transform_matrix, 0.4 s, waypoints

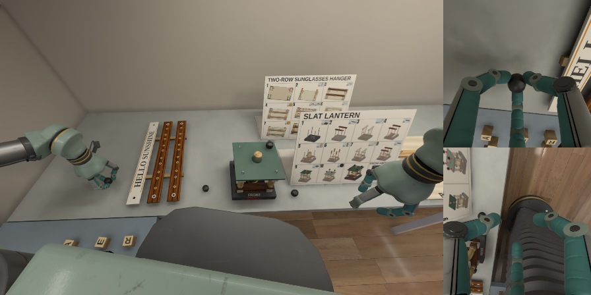R 318 -350 1000, -1 0 -100, -99 13 1, 53, tips 0 -35 147, 30 17 147, -30 17 147. L 338 496 852, 0 0 -100, 76 -65 0, 21, tips 0 18 146, 16 -9 146, -17 -9 146. Base. Head 8 50. Camera 99 12 1426, 63 9 -77, 14 -99 0
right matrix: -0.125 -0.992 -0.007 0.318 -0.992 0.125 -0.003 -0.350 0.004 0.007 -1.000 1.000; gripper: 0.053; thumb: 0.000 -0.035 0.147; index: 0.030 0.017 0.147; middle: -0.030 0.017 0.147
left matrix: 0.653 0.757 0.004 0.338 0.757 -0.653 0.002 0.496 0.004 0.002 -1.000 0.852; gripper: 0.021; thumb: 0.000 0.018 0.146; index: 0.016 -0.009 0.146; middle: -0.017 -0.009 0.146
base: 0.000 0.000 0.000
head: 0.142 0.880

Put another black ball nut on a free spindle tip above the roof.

right matrix: -0.125 -0.992 -0.007 0.319 -0.992 0.125 -0.002 -0.350 0.003 0.007 -1.000 0.999; thumb: 0.000 -0.035 0.146; index: 0.030 0.018 0.147; middle: -0.030 0.018 0.147
left matrix: 0.276 0.961 0.003 0.356 0.961 -0.276 0.006 0.348 0.007 0.001 -1.000 0.905; gripper: 0.006; thumb: 0.000 0.005 0.140; index: 0.000 0.000 0.137; middle: -0.001 -0.001 0.137
